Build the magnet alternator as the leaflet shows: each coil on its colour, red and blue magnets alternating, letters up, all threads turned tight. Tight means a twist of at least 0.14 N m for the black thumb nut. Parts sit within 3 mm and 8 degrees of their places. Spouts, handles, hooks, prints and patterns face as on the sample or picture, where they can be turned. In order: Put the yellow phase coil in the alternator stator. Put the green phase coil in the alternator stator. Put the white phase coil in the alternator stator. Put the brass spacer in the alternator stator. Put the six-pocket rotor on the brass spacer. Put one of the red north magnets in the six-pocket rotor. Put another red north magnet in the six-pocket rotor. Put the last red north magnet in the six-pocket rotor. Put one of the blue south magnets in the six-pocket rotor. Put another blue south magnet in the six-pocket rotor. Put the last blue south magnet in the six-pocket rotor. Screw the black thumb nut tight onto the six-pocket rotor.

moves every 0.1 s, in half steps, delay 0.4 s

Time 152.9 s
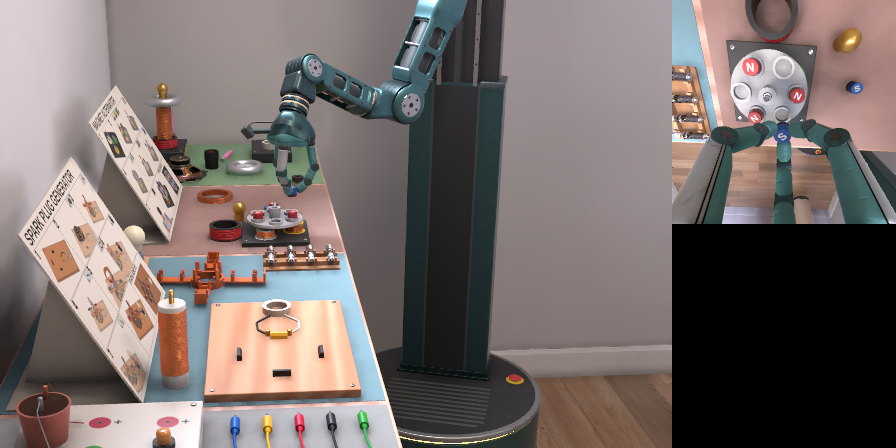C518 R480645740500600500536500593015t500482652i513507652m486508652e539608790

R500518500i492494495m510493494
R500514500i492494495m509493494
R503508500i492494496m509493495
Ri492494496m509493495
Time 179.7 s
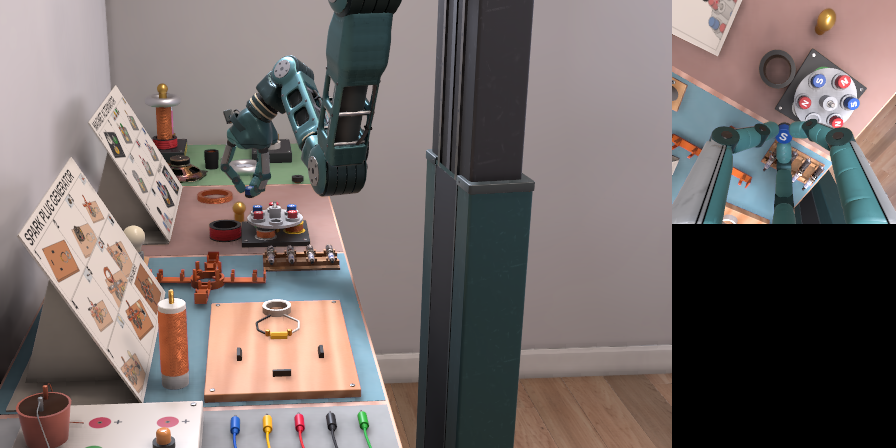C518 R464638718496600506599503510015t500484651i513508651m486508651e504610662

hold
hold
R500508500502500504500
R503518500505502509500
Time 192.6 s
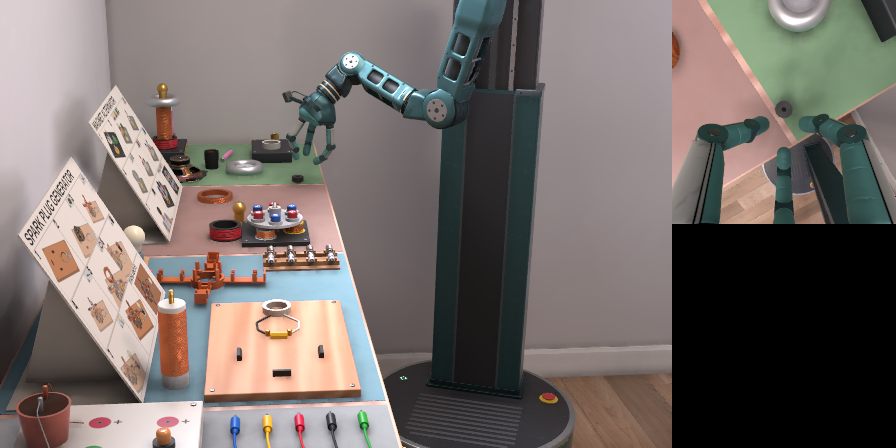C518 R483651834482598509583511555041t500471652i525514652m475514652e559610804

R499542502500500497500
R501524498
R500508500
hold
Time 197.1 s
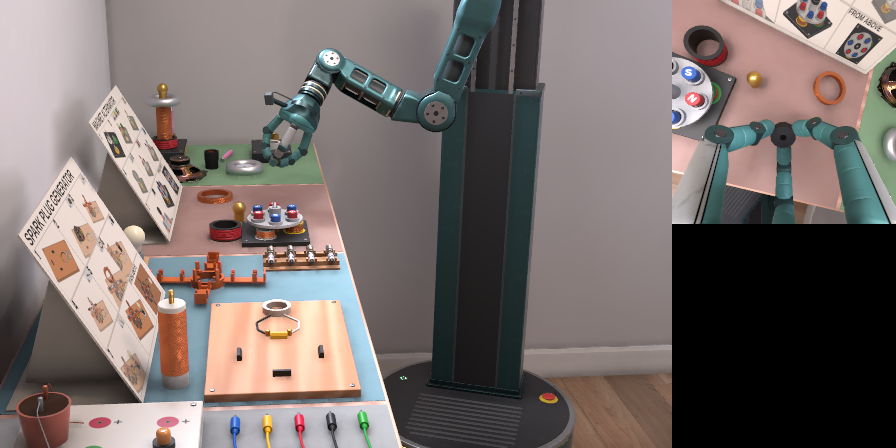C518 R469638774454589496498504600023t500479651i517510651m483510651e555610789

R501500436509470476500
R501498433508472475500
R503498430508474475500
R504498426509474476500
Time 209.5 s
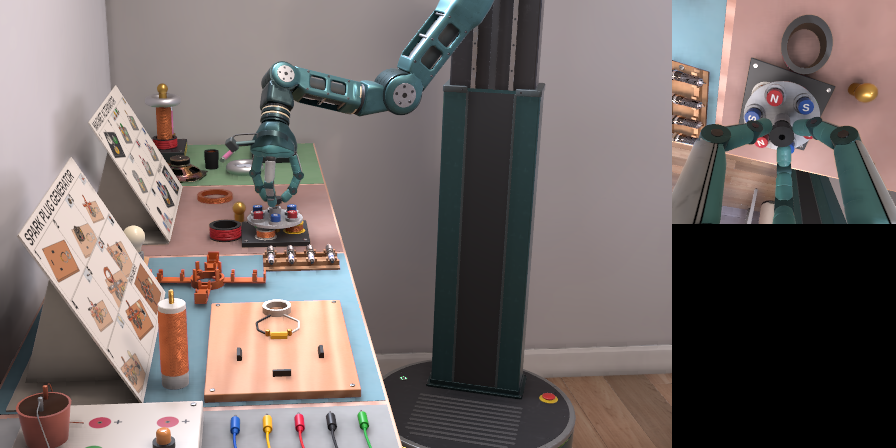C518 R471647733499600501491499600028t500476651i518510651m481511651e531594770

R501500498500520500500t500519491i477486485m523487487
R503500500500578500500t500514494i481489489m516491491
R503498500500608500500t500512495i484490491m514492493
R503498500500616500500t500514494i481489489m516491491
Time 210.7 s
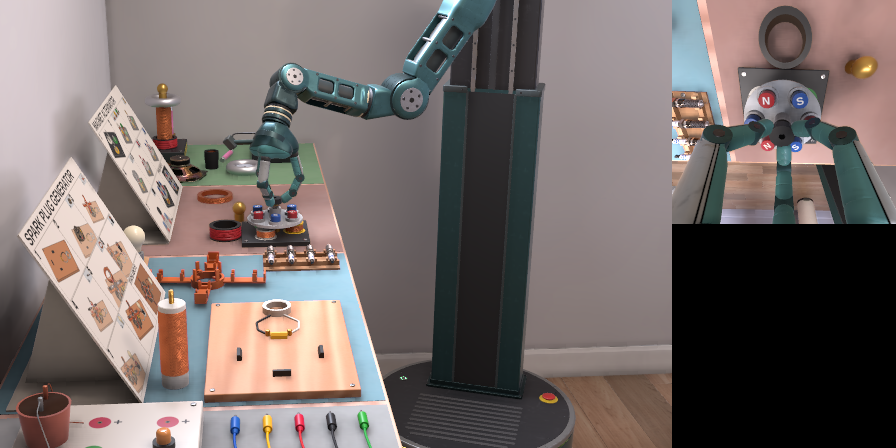C518 R472648733501600500556500583023t500477651i516509651m484509650e543603770

R497500500500390500500
R497500500500382500500
R500500500500382500500t500502500
R500498500498382499500
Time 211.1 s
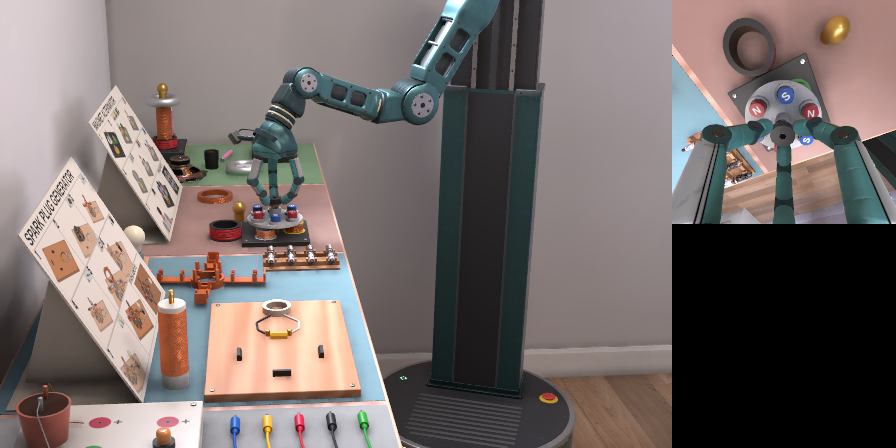C518 R471647733500600500567500574027t500476651i518511651m482510651e542602770

R500498500498382499500
R500498500500388497500t500500501m500500501
R501498498500414497500t500509497i488493495m510494496
R503498500500454497500t500517492i479488488m520489489
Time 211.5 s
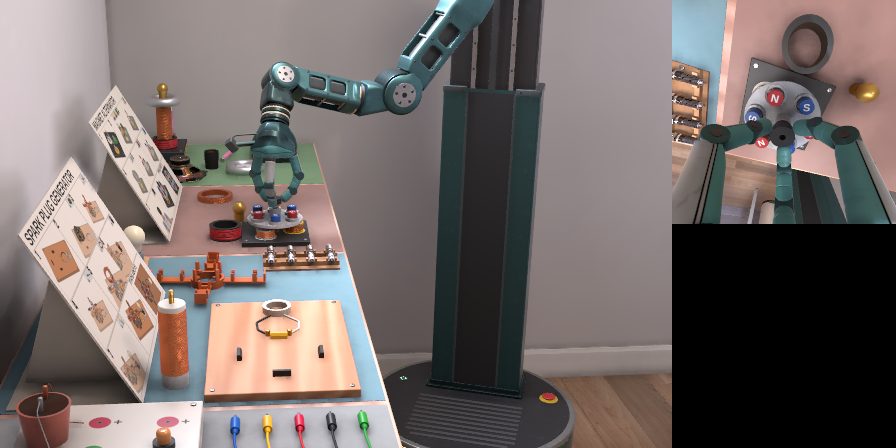C518 R471648733499600501491499600027t500476651i518511651m482511650e531594770

R503500500500520500500t500517492m520488488
R502500501500580500500t500511495i485491492m514492493
R502500501500608500500
R502500501498616499500t500513494i483490491m517490491
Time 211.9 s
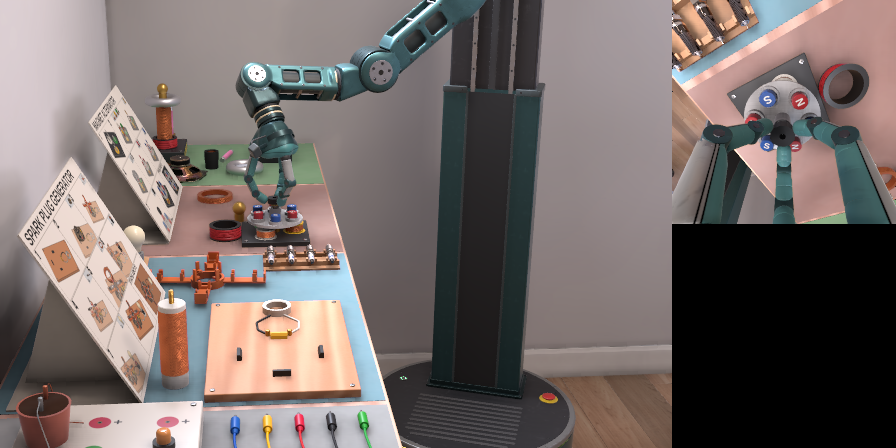C518 R471647733500600500430500571024t500478651i517510650m483510650e521583766

R502500501500616500500t500516492i480489488m519489488
R501500498499616502500t500518491i478487486m522487486
R501500498499614502500
R500498500499610502500t500513494i483490491m517490491
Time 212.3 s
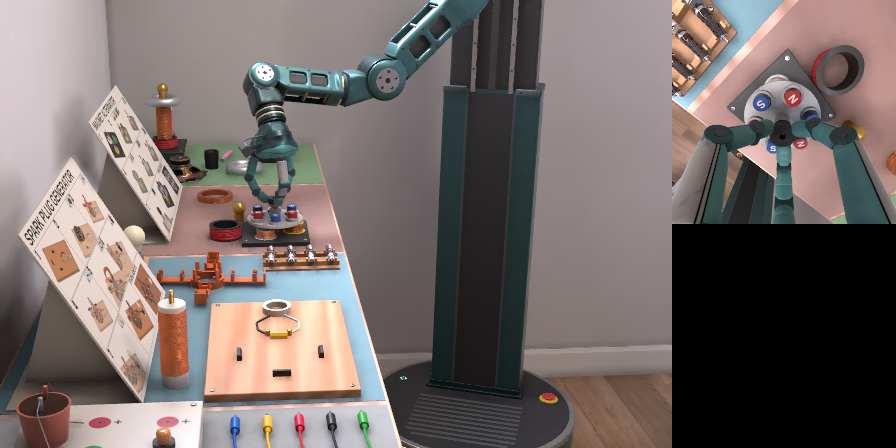C518 R471647733500600501477499597023t500478651i516509650m483510650e531595770

R498498499500584500500t500505498i494497497m506497497
R498498499500546500500t500499500i501500500m499500500
R498500499500480500500t500498500
R500500500500420500500i501500500m500500499
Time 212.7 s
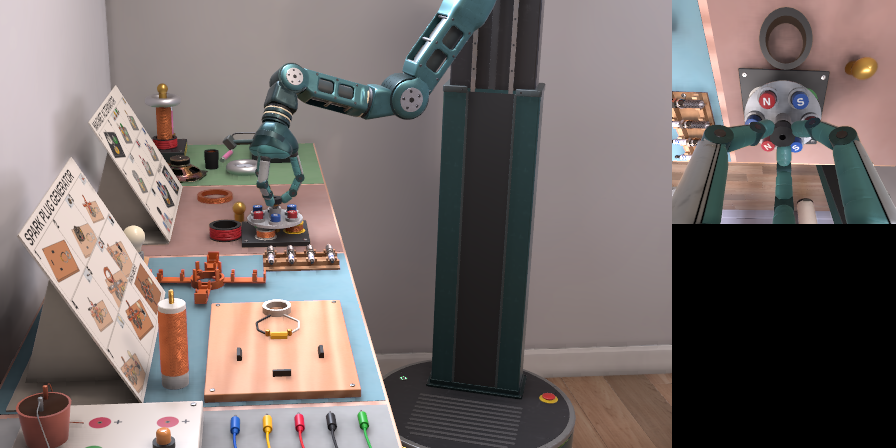C518 R471648733500600500557500582023t500478651i516509650m483510650e543603770

R499500502500390500500
R497500500500384500500
R498500499500384500500
R500500500498384499500
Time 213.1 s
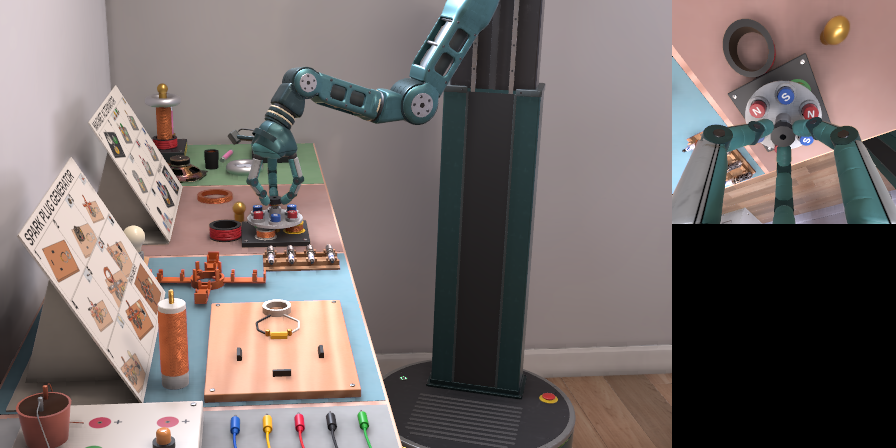C518 R471647733500600500567500574027t500476651i518510651m481511651e542602770

R501500498498382499500m501499500
R503500500500388497500t500497502i501500502m496502503
R503498500500416497500i499499502
R503498500500446497500t500505498i493496497m506497498
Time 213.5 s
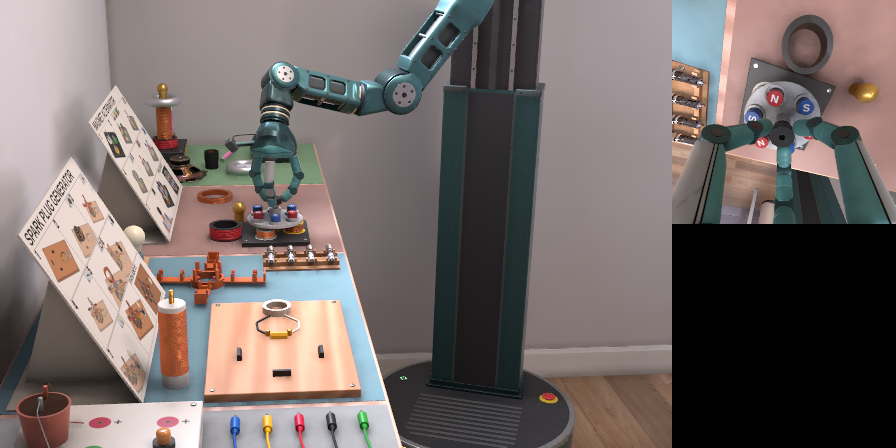C518 R471647733499600501491499600028t500476651i518510651m481511650e531594770

R501498498498474499500t500517493i481489489m520489490
Rt500523489i473485482m527484483
R503498500500500500500m522487486
Rt500516493i478487486m518490489
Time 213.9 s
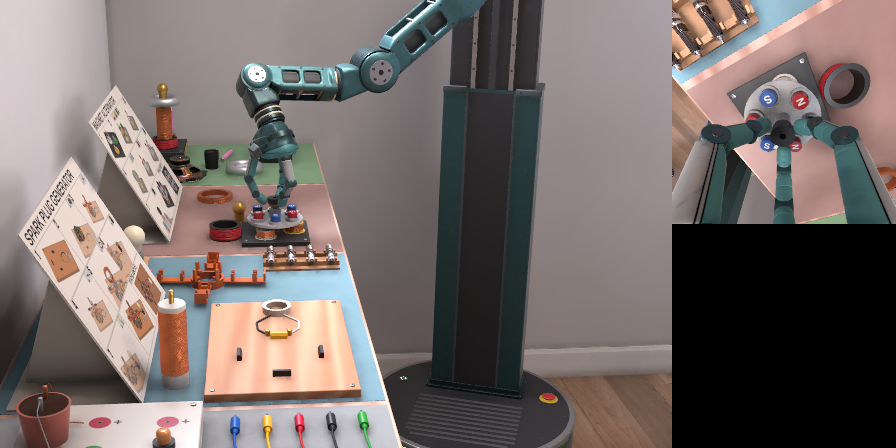C518 R471647733500600500430500571032t500473653i519511653m478513652e521583766

Rt500517492i476486485m520489488
R503498500500508500500t500518491i475485483m521488487
R501498498500546500500
R500500500500588500500
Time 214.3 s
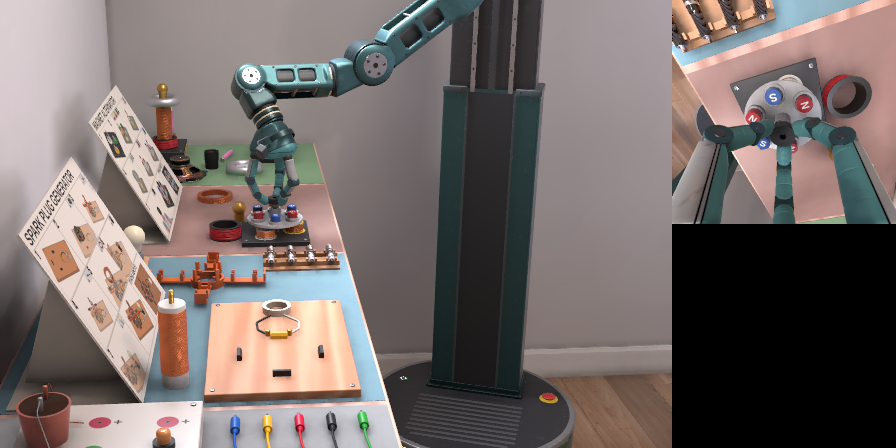C518 R471648733500600500425500566023t500478651i517510651m484509650e520582765

R502498501500610500500t500516492i478487486m518490489
R501498498500616500500t500518492i477486485m520489488
R501500498500616500500t500519491i476485484m521488487
R500498500500614503500
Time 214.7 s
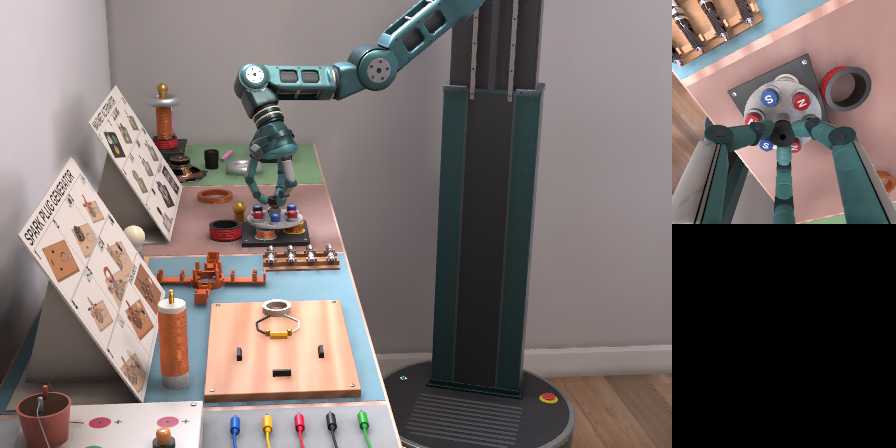C518 R471648733500600500449500586022t500478651i516509651m484509650e525588768

R500498500502614501500
R498498499500610500500t500514494i481489489m517491491
R498498499499584502500t500505498i493496497m506497497
R498498499500546503500t500499500i501500500m500500499
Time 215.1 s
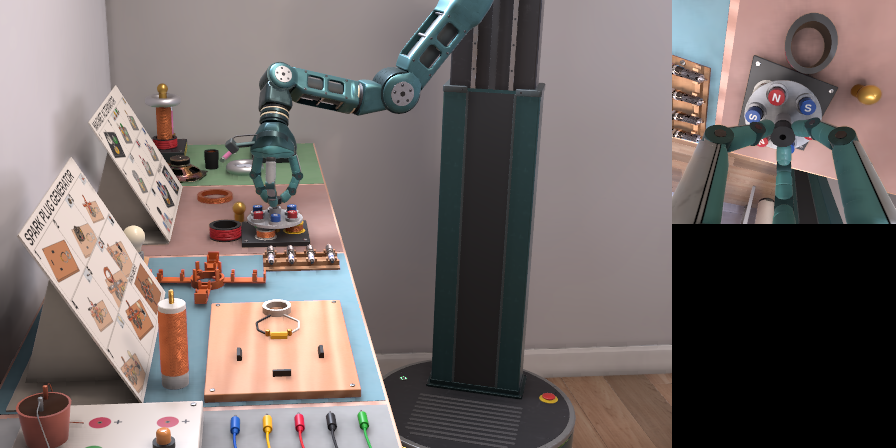C518 R471648733500600500529500596022t500478651i516509651m484509650e538600771

R497500500502480501500t500499500m499500500
R499500502501420498500t500498500i501501500m499501500
R499500502501390498500
R499500502498384499500
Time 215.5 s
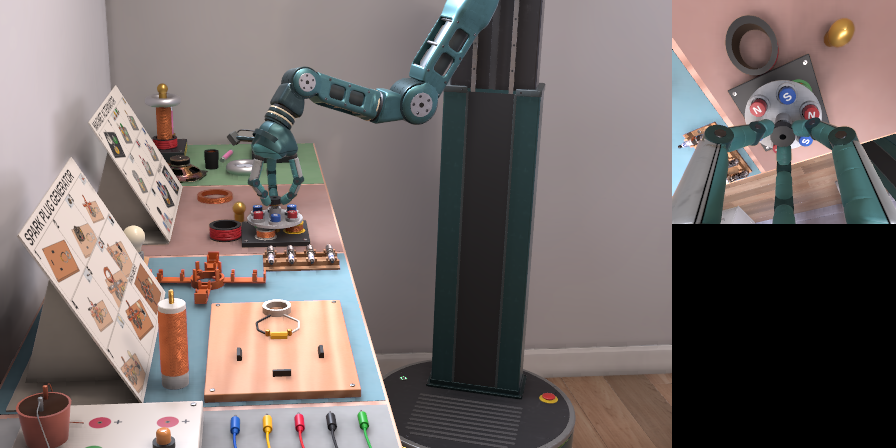C518 R471647733500600500578500563025t500478651i517510652m483510651e545604769

R500500500498382499500i500500499
R501500498498382499500m501499499
R501500498498382499500
R500498500500388497500t500498501i500500501m499501502
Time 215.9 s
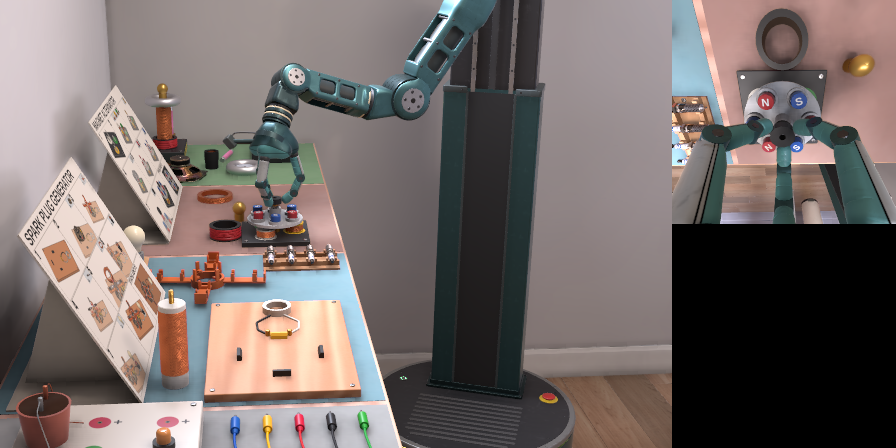C518 R471648733499600501523499597028t500475651i518511652m481511651e537599771

R501498498500416497500i502501501m500500502
R503498497498454499500
R503500500500520500500i502501501m503498501
R502500501500580500500t500508497i490494496m509495496
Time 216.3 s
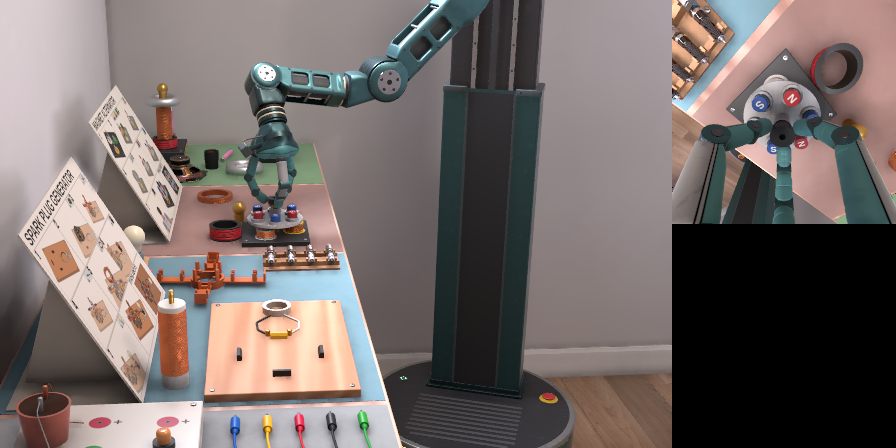C518 R471648733499600500443499582029t500475651i519511651m481511651e524587767

R502500501500610500500t500517493i479488489m519489489
R501500498500614500500t500522490i473484483m525485482
R501498498500616500500
R501498498499616502500m523486484
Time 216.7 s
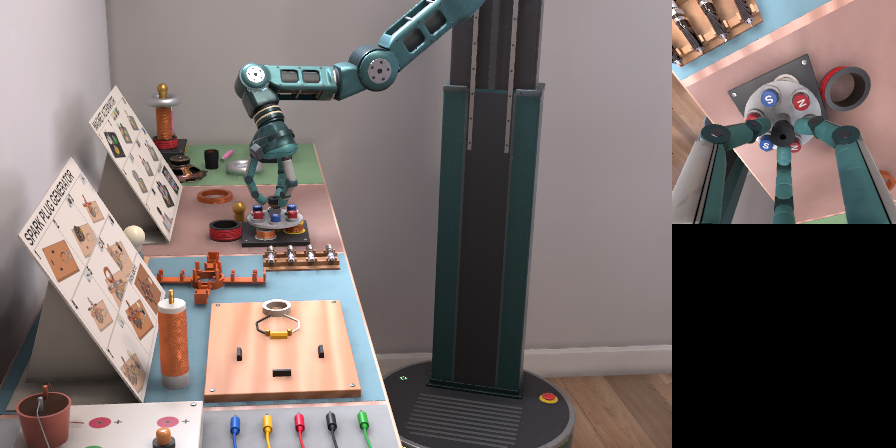C518 R471648733500600500449499586028t500475652i519511652m483510652e525588768

R501498498499614502500
R498498499499608502500t500514493i482490489m518489489
R498498499499584502500t500505498i493496497m507496497
R498496499500546503500t500499500i501500500m499500500
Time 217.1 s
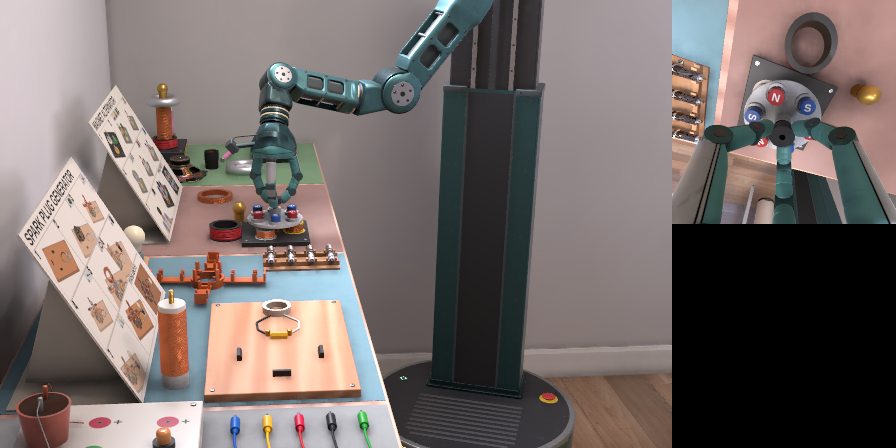C518 R471648733501600501529499596022t500478651i516509651m484509651e538600771

R498498499502480501500t500498500
R497500500501422498500t500498500i501501500m499501500
R499500502501392498500
R500500500498384499500t500499500m500500499
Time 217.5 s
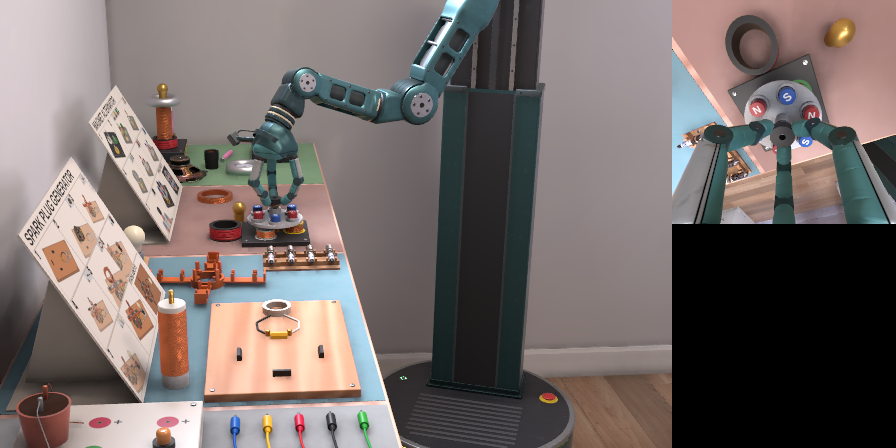C518 R472648733499600500577501563025t500477651i517510651m483510652e545604770

R500500500498382499500t500501500
R500498500498382499500
R501498498500384497500t500502500
R500500500500390497500t500497501i501501501m500500501
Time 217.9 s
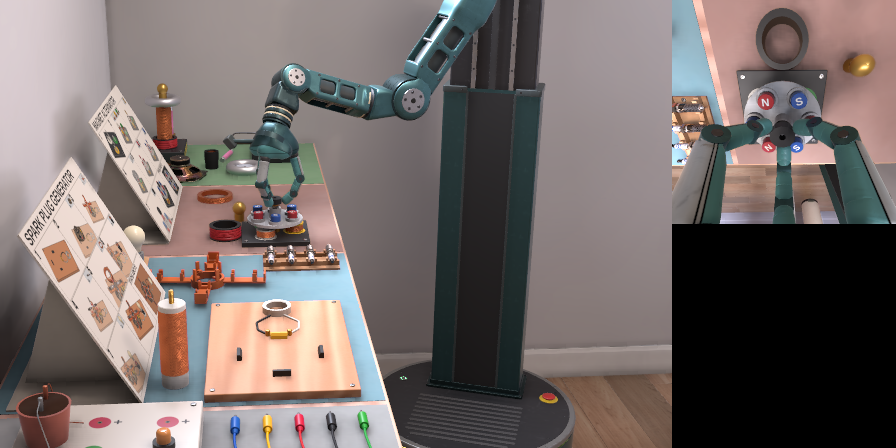C518 R471648733499600501523499597028t500475651i519511652m481511652e538600771

R501500498498416499500m502499501
R501498498498454499500
R501498498500520500500t500504499i495497498m503498499
R500500500502580501500t500513495i484491492m513492492
